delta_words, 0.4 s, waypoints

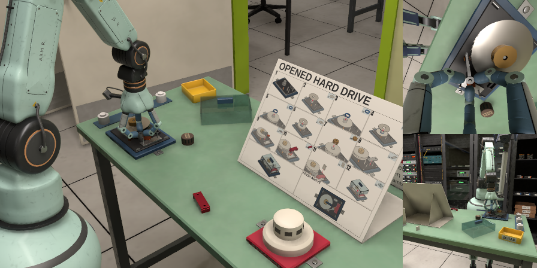R -219 708 1196, -3 100 4, 76 0 65, 18, tips 0 -17 133, 15 8 133, -15 8 133. Base. Camera 748, -3 51 86, 100 6 0

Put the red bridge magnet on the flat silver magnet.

R up 18 open 1t500500500i500500500m500500500
